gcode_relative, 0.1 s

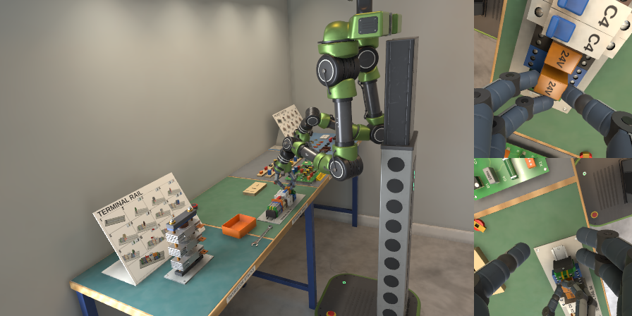R 359 -117 183, 0 0 -100, -97 26 0, 45, tips 0 -31 146, 12 31 147, -12 30 147. L 389 44 76, -9 -15 -98, 95 28 -13, 12, tips 0 16 144, 12 -20 146, -12 -6 143. Base. Camera -264 1555 779, 50 -81 -31, -86 -49 -10

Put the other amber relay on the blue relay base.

T1 G91 G1 X-0.4 Y0.0 Z0.2
T2 G91 G1 X0.1 Y0.8 Z0.1 A0.0 B0.0 C0.0 S0.0
T2 M100 (thumb) 0.0 -3.2 -2.1
T2 M100 (index) 0.0 2.9 -2.0
T2 M100 (middle) 0.0 1.9 -2.1
